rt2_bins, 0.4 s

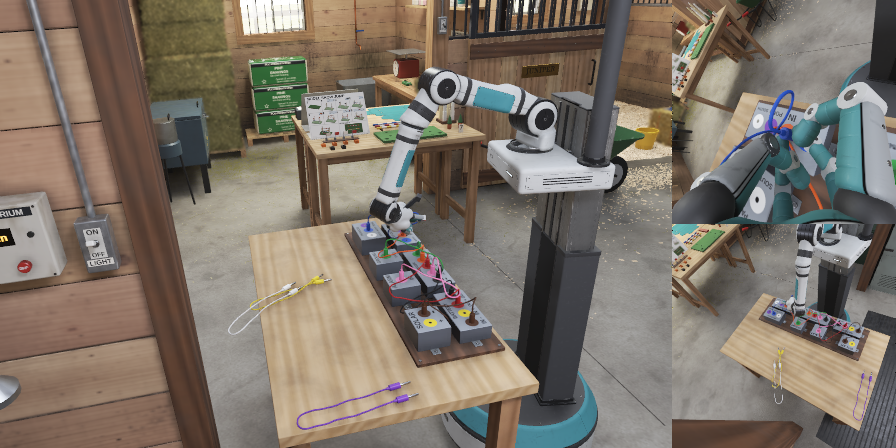R 454 -55 119, -42 -73 -54, 34 43 -84, 26, tips 0 28 99, 26 -9 108, 13 12 147, -12 13 148, -26 -8 109. Base. Camera 711 1591 891, 0 -91 -42, -100 2 -5

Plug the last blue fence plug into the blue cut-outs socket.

0 128 128 122 128 128 128 237 128 128 128 128 128 128 128 128 128 128 128 128 128 128 128 128 128 128
